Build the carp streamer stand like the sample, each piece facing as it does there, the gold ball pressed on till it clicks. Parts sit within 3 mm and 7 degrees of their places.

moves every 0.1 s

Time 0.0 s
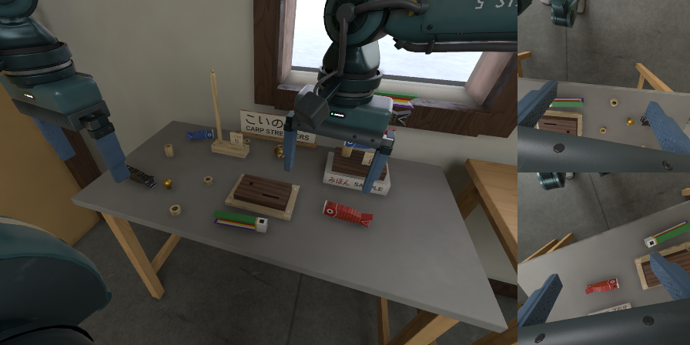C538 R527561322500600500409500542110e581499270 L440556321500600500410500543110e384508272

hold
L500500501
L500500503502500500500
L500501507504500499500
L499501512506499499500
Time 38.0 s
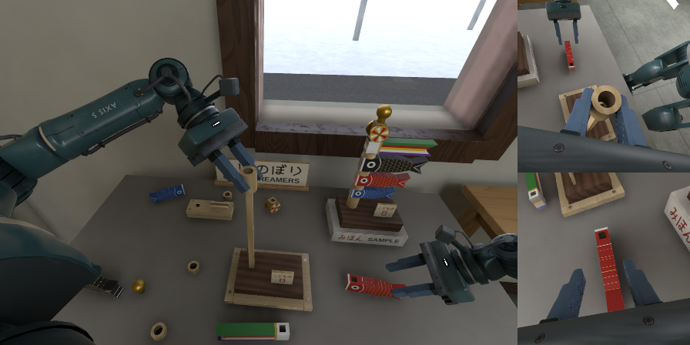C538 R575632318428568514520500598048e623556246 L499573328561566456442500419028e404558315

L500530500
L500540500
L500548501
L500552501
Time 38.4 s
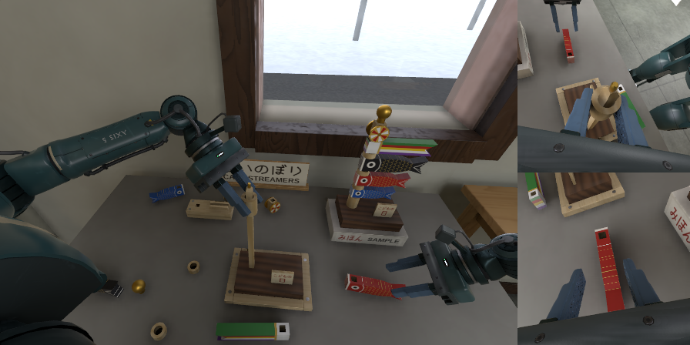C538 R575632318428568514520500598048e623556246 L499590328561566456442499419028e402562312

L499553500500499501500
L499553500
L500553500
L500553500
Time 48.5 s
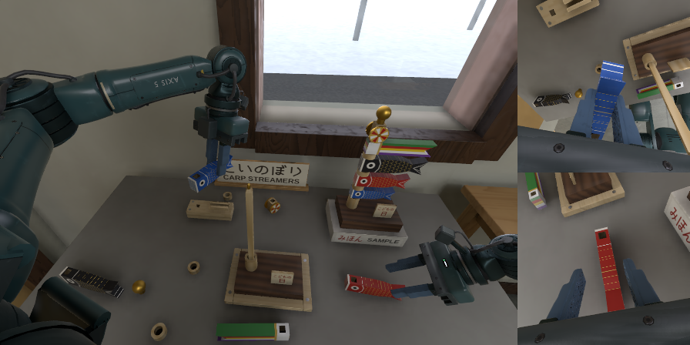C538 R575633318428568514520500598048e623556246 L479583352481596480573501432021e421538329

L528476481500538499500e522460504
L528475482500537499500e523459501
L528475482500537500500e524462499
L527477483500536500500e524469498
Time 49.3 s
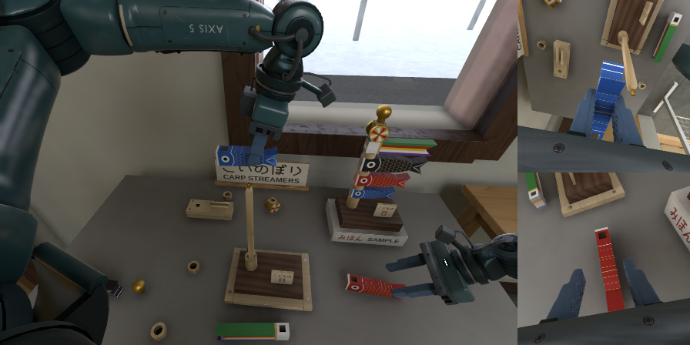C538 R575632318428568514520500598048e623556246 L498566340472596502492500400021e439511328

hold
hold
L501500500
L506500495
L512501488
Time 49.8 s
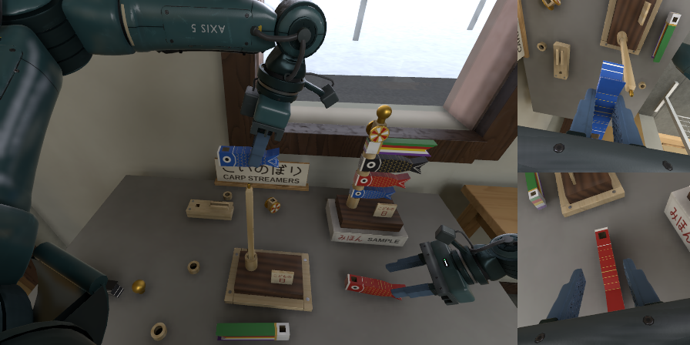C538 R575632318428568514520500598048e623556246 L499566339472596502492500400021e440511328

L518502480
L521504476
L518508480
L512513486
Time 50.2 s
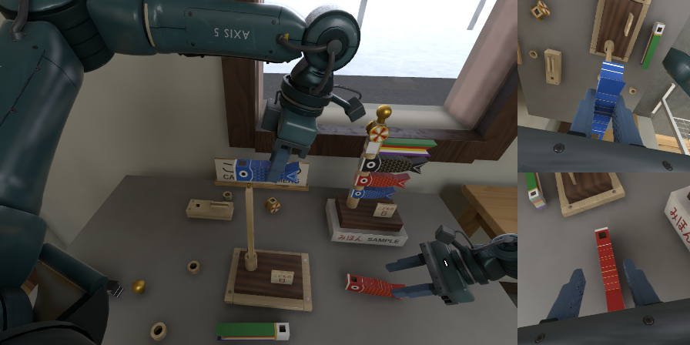C538 R575632318428568514520500598048e623556246 L507568330472596503491501400021e447510329

L506517493
L502519498
L500523500
L500529501
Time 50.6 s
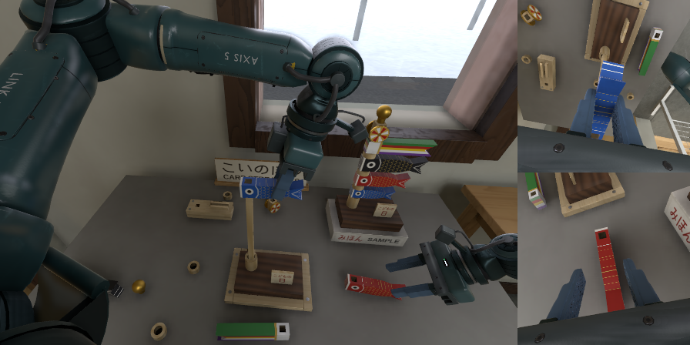C538 R575632318428568514520500598048e623556246 L509577329472596503491500400021e450514330

L500540501
L500549500
L500553500
L500554501500500500500
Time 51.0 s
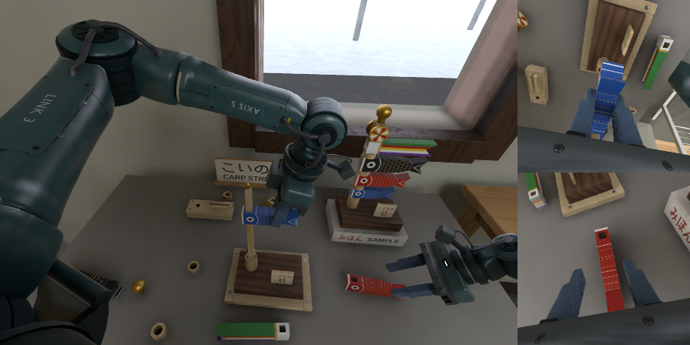C538 R575632318428568514520500598048e623556246 L509597329472596502491500400021e452524333

L500554501
L500553501
L500546500
L500538500
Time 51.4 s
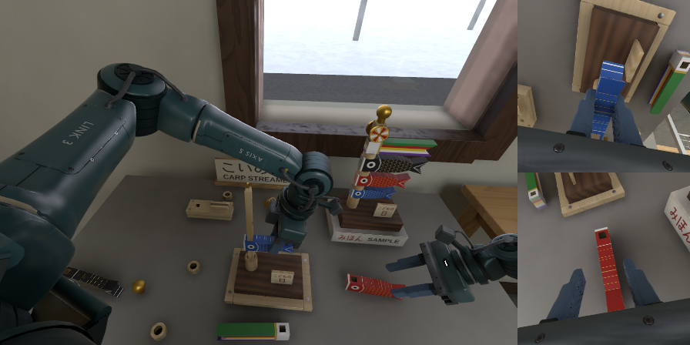C539 R575632318428568514520500598048e623556246 L509620329472596502491500400021e456536335

L499527500
L500517500
L500509500
hold
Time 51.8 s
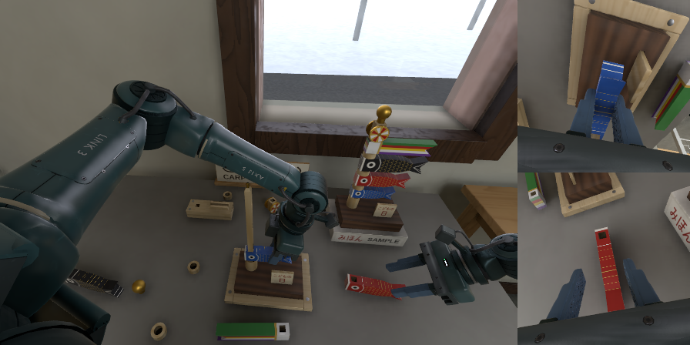C538 R575632318428568514520500598048e623556246 L509628329472596502491500400021e458541335

hold
L500500500500500500500
hold
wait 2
L500500500500500500516
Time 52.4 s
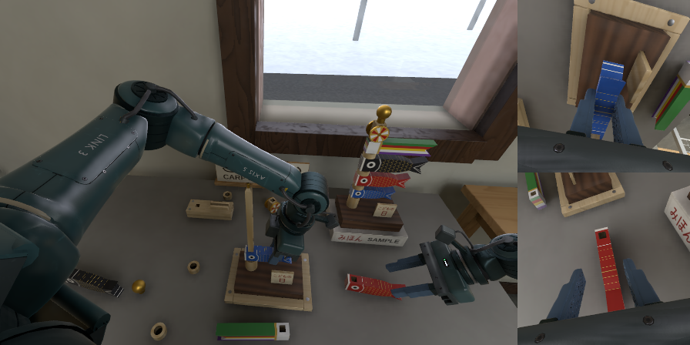C538 R575632318428568514520500598048e623556246 L509628329471596503491500400021e458541335

hold
hold
hold
hold
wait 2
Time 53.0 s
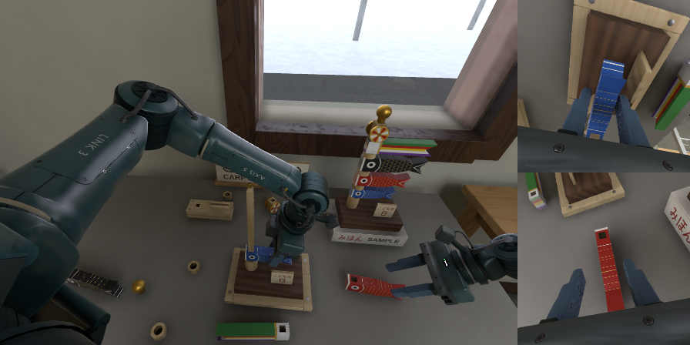C538 R575632318428568514520500598048e623556246 L509628329471596503491500400036e458541335

hold
hold
L501494500
L503487499500500499500
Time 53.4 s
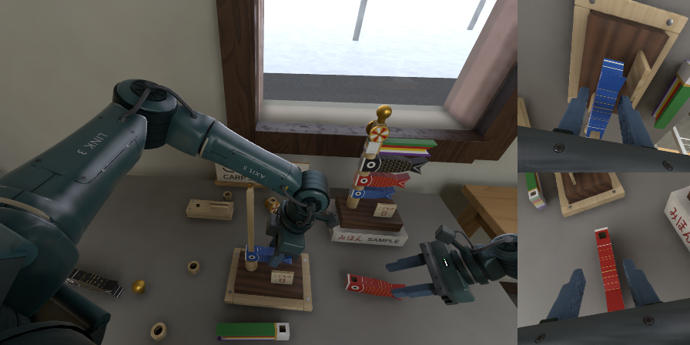C538 R575632318428568514520500598048e623556246 L509627329471596503491500400037e458541335

L504478493500503497500
L503472484499506494519
L495483470498511488500
L484502457496517483500
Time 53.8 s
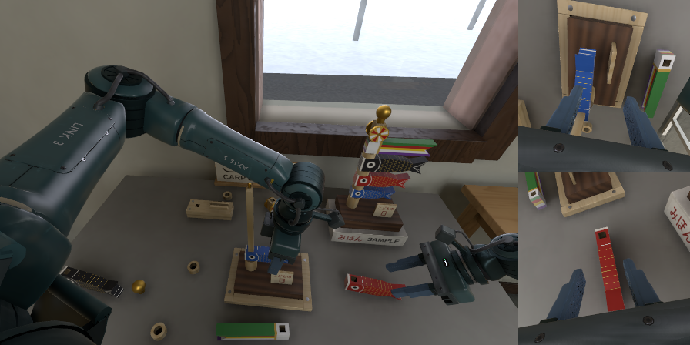C538 R575632318428568514520500598048e623556246 L508619319486599504478500402056e451536335

L473513453494520479500
L467515456492522478500e431514487
L461514468490521480500e422510476
L458512481489520482500
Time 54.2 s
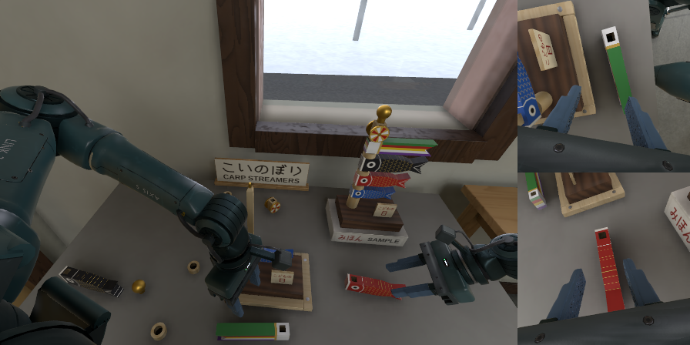C538 R575632318428568514520500598048e623556246 L493625302516598490448500414056e422541329

L456512491489518484500
L457511497490516486500
L458511501490515488500
L457511502489516489500e466506460
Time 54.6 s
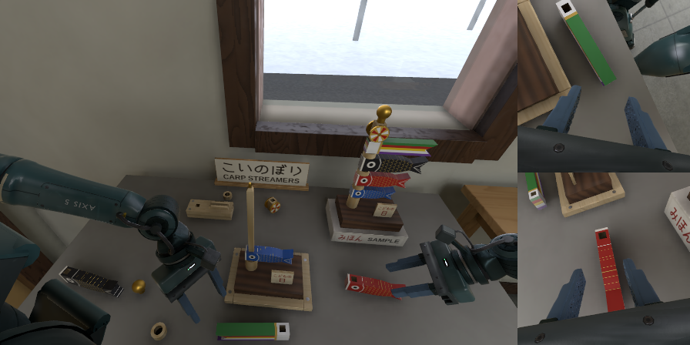C538 R575632318428568514520500598048e623556246 L475629300532589468429500429056e394543308

L454511502488517489500
L452511501487517490500
L451510501486518490500
L454509501486517491500
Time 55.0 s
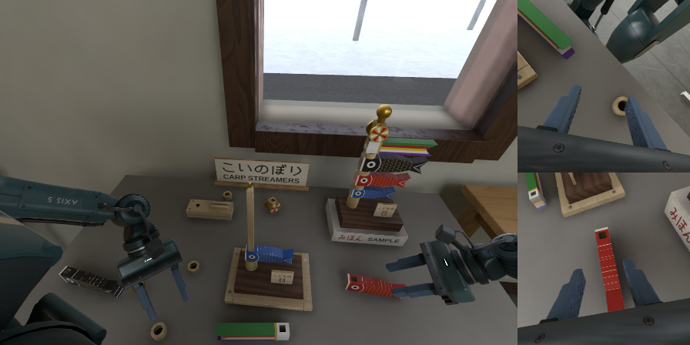C538 R575632318428568514520500598048e623556246 L453634301534574442414500449056e387545299

L466506501489512493500
L480503500493508496500
L492502499
hold
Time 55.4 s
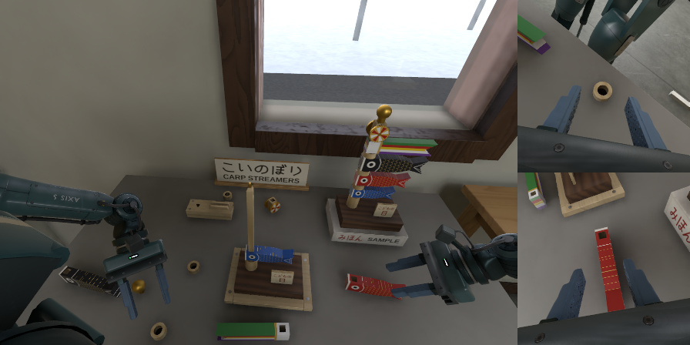C538 R575632318428568514520500598048e623556246 L446635301532567433410500457056e389546301

hold
L502505496
L504511491
L505517486
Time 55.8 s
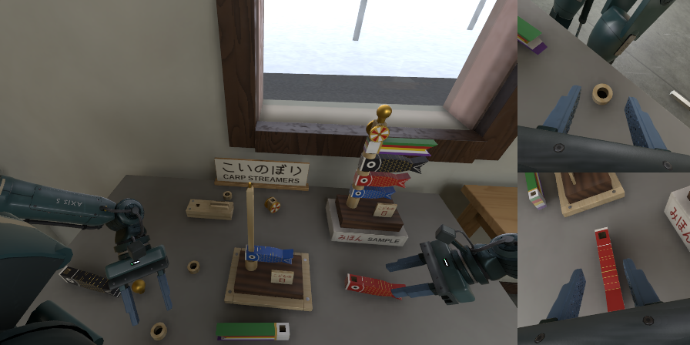C538 R575632318428568514520500598048e623556246 L447638298532567433410500457056e389547302

L506521485
L506519487
L505514491
L502507496
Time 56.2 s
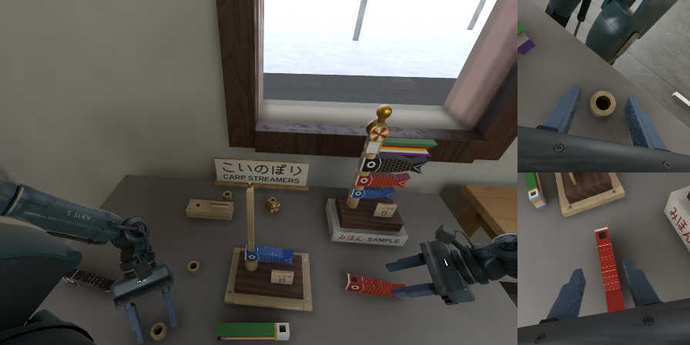C538 R575632318428568514520500598048e623556246 L449646293532567433409500458056e392549305

L500502499
hold
L500500500500500500460
L500500500500500500460
L500500500500500500460
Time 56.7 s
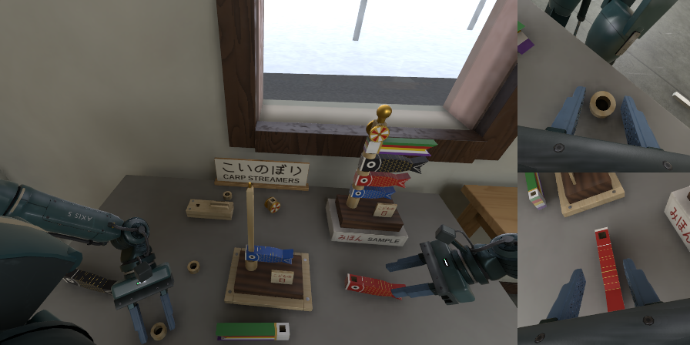C538 R575632318428568514520500598048e623556246 L449646293532567433409500458041e392550305

L500500500500500500460
L500500500500500500464
hold
hold
hold
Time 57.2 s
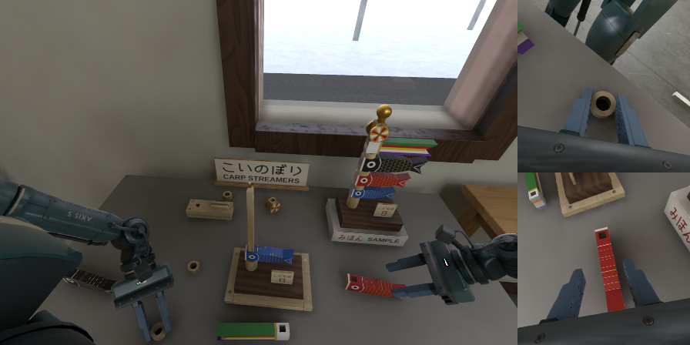C538 R575632318428568514520500598048e623556246 L449646293532567433409500458029e392550305

L500492500
L500483500
L502472501
L506462503500498500500
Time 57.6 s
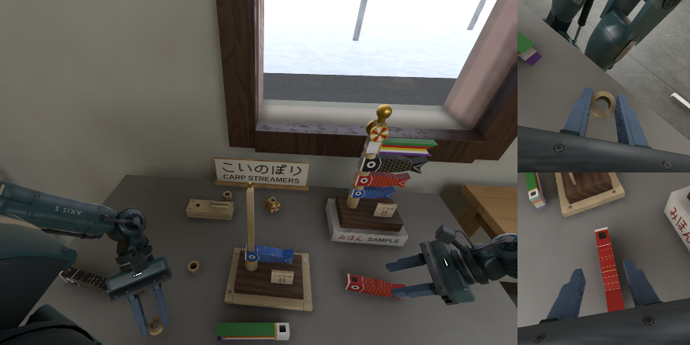C538 R575632318428568514520500598048e623556246 L450636293532567433410500457029e389547301

L513455507499495500500
L520452511499493500500
L526451514499491499500
L530450516499489499500
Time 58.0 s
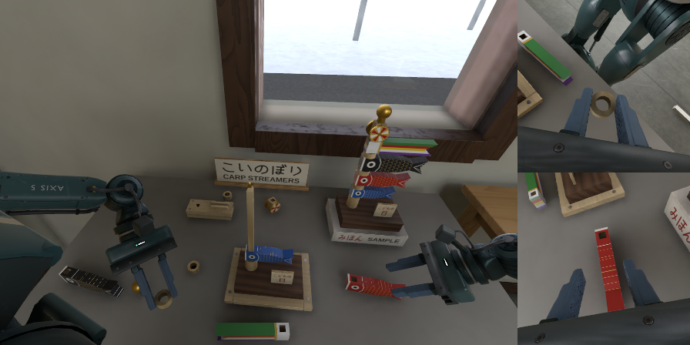C538 R575632318428568514520500598048e623556246 L459616299540567437415500447029e384543294

L531450517499489499500
L531450517499489499500
L531450518500488499500
L531450518500488500500
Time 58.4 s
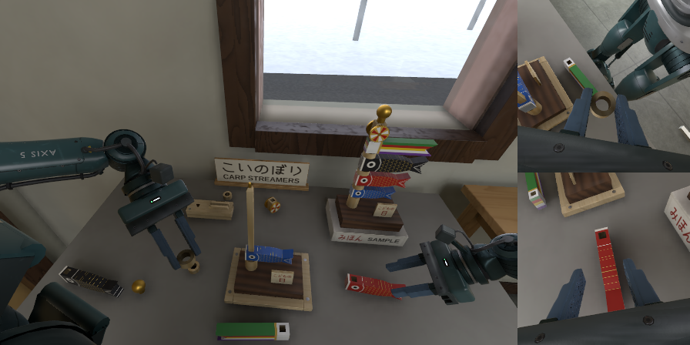C538 R575632318428568514520500598048e623556246 L473594307550568446426500433029e384542294

L531450517499489499500
L531450517499489499500
L529453517499489499500
L526457515499491499500
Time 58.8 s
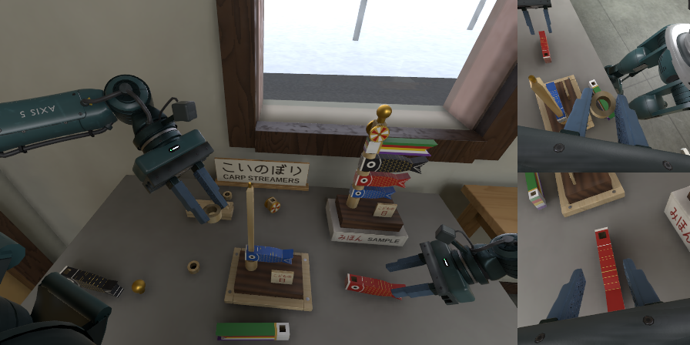C538 R575632318428568514520500598048e623556246 L485573314558567454438500422029e388540300

L519469511500493499500
L512481507500495500500
L505491503
hold
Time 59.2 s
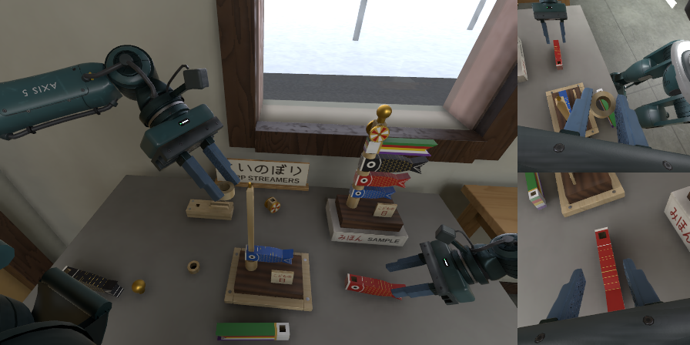C538 R575632318428568514520500598048e623556246 L490565317560567457443500418029e391538305

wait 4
L500501500
hold
hold
hold
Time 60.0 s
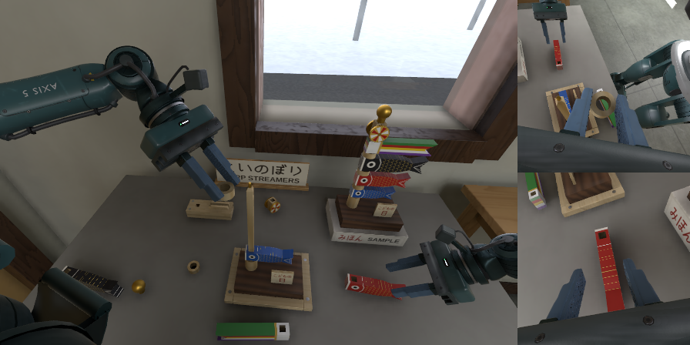C538 R575632318428568514520500598048e623556246 L490566317560567457442500418029e391538304

L503501504
L508501510
L515502517
L520503523501499500500
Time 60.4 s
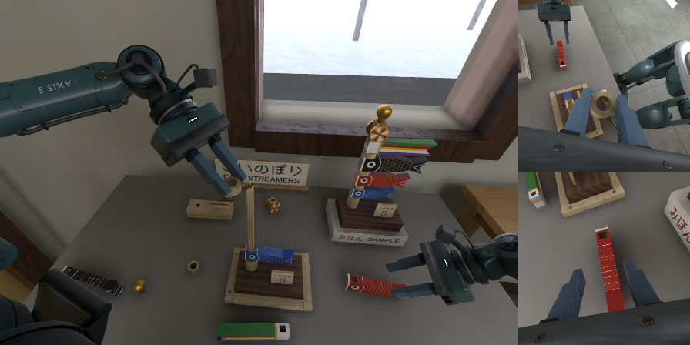C538 R575632318428568514520500598048e623556246 L493566321560567457442500418029e395538309

L519507522
L512512514
L505517507
L502519503
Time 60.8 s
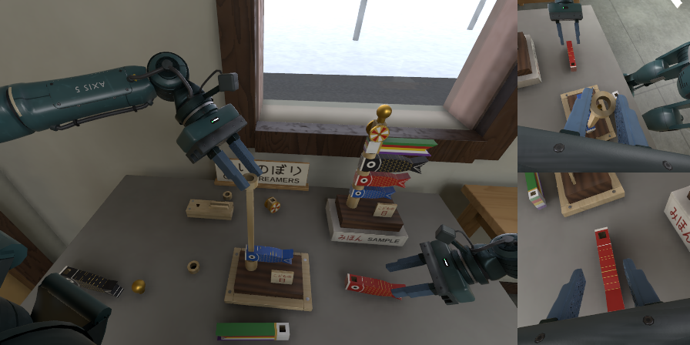C538 R575632318428568514520500598048e623556246 L499571328561567458443500418029e400538314

L500524501
L500533500
L499542500
L499550501
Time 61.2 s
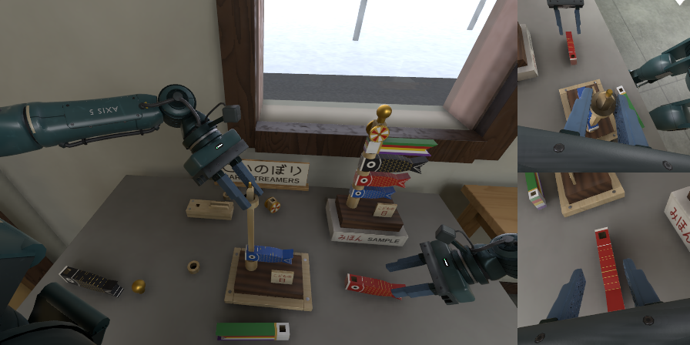C538 R575632318428568514520500598048e623556246 L499585328561567458443500418029e400542314

R498503501 L499554501501500501500
R495509503 L499555500
R491516505 L499552500
R488522505 L500545501
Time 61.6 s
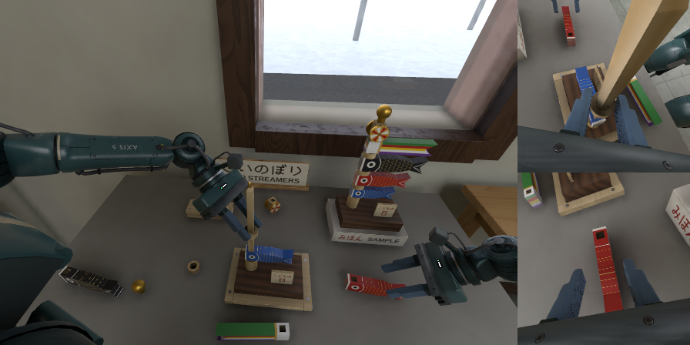C538 R573636319428568514520500598048e621558248 L499609328560568458443500418029e403549316

R489522504 L500535501
R491518503500499500500 L499524500
R494512502 L499513500
L500505500
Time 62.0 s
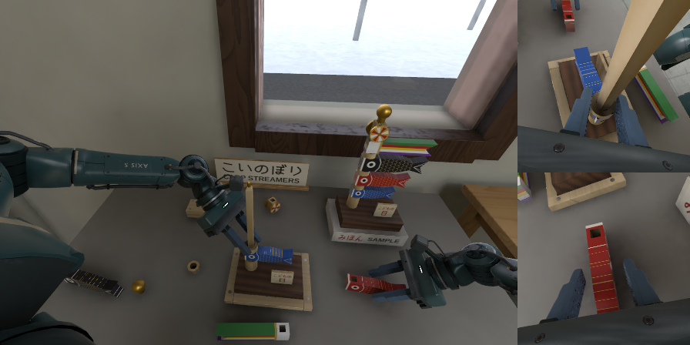C538 R569644320428568513519500598048e618564251 L499620328561568458443500418029e405553317

hold
hold
R500500500500500500460 L500500500500500500516
R500500500500500500460
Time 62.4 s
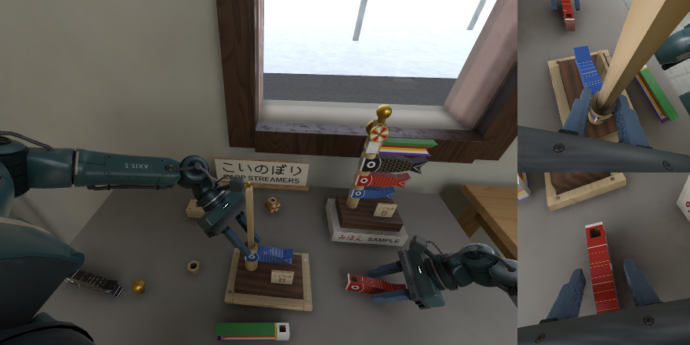C538 R569644320428568514519500598046e617564251 L499621328560568458443500418035e405553317

R500500500500500500460
R500500500500501500463
hold
R500500500500500500500
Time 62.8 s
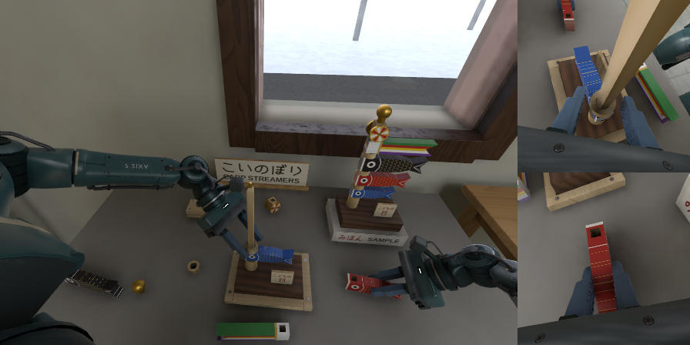C538 R569644320428568514520500598021e618564251 L499621328560568458443500418045e405553317

hold
hold
R500495500 L498497502
R500487500 L493493505
R498476500 L485487509
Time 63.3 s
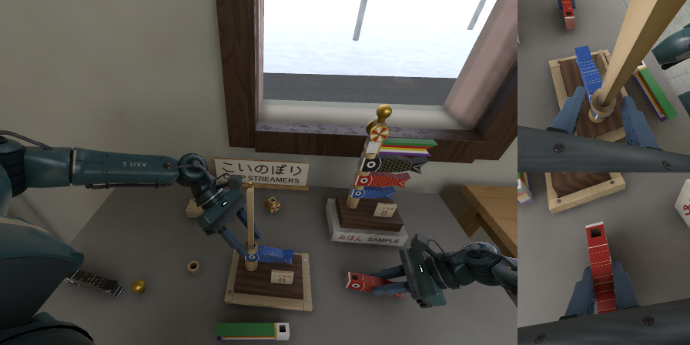C539 R568641320428568514519500598021e618562250 L497619329561568458443500418045e404553317

R495466500 L475483513
R487457500500499500500e508471499 L464492513499500500511
R476453500500498500500 L456512509
R468452501500498500500 L452527505
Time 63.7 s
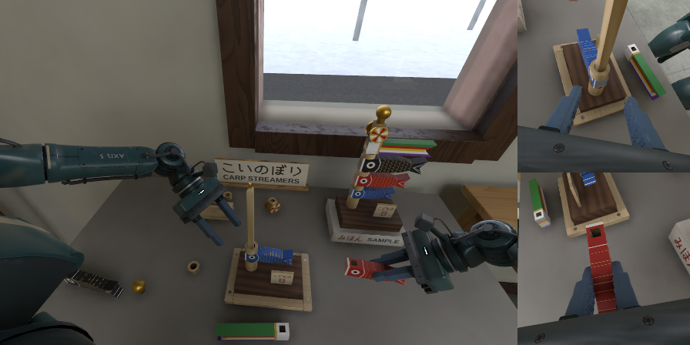C538 R563624320428569513518500598021e622551249 L483618334561567458443500418056e397550311

R464452501500498500500 L450532503
R461452501500498501500 L452531502
R460452500500497501500e492469512 L456529502
R461452501 L464523502
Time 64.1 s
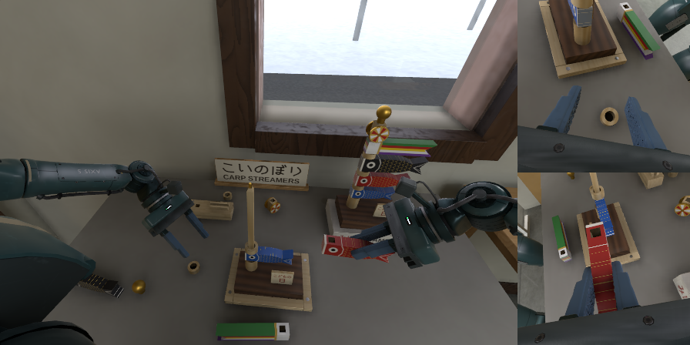C538 R546603320428568511515500599021e620538253 L462631335561567457443500418056e393552306

R462452501500498500500 L476516502
R462452501500498500500 L487509501
R461453501500498500500
R462453501500497501500e481470512
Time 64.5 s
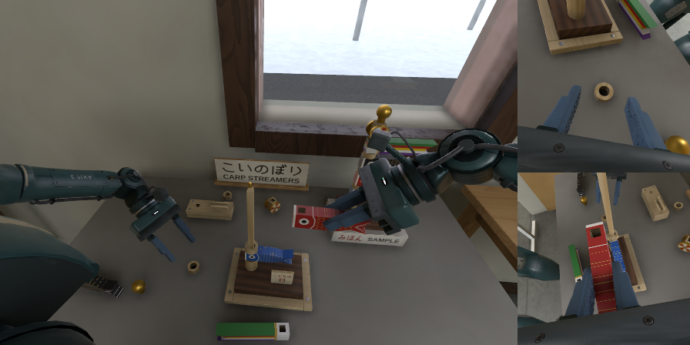C538 R529581321428569509512500599021e614524259 L455635335561567457443500418056e393553306

R464455501e480472511 L500500500
R470463501500498500500
R480476500
R489486500
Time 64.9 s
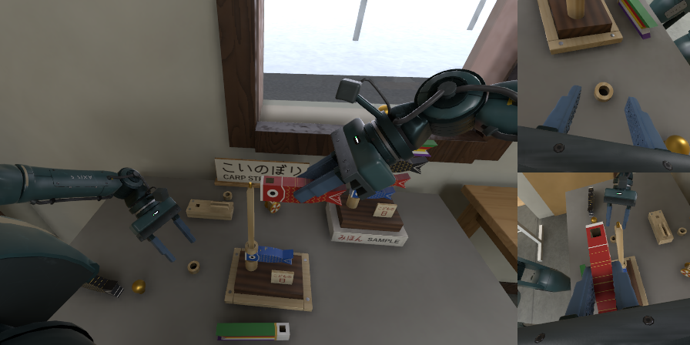C538 R516566320428569506509500600021e606514263 L455635335561567457443500418056e393553306

hold
hold
hold
hold
R500500501
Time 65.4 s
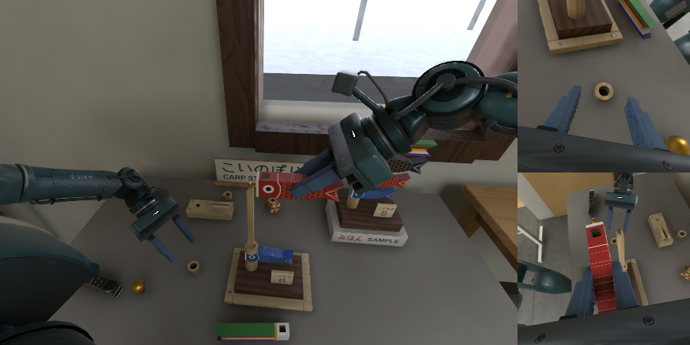C538 R515564321427568506509500600021e606514263 L455635335561567457443500418056e393553306

R496500506
R491500512500500501500
R487503518
R486506521500500501500
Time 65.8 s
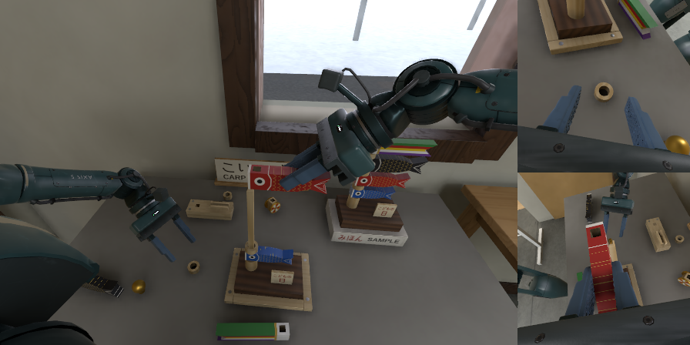C538 R510565327427568506509500600021e602516267 L455635335561567457443500418056e393553306

R490510515
R495515507
R499517502
R500520500
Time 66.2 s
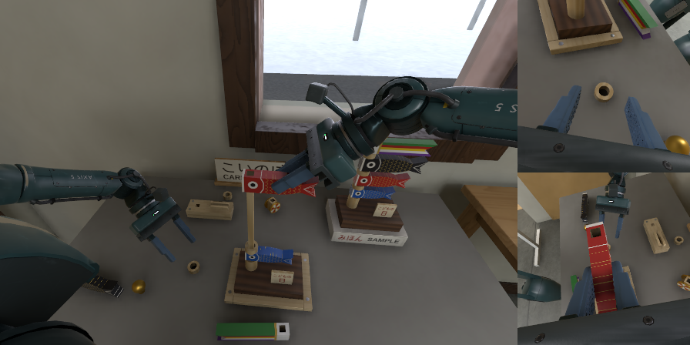C538 R508572330426567506509500600021e599520271 L455635335561567457443500418056e393553306

R500528499
R500537500
R500544500
R500549500 L501501499
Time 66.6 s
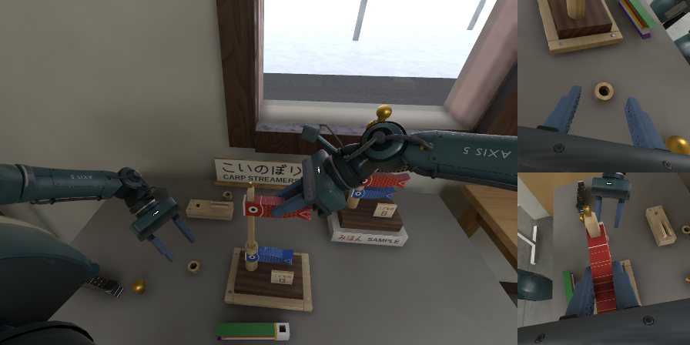C538 R508589330426567506509500600021e599529273 L455635335561567457443500418056e393553306

R499550500 L504506496
R499549500 L507511493
R500542500 L511517490
R500532500 L513521489
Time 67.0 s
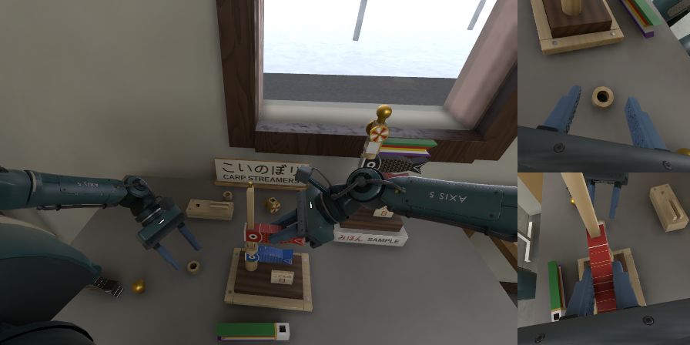C538 R508609329426567506509500600021e597543275 L459641332561567457443500418056e394554307

R500523500 L511520491
R500516500 L508514494
R500508500 L504507497
hold
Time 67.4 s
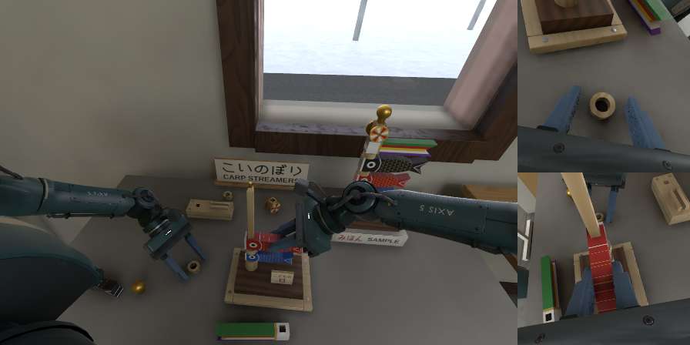C538 R508615329426567506509500600021e596548275 L461646329561567457443500418056e396558308

hold
R500500500500500500516 L500500500500500500460
L500500500500500500460
L500500500500500500460
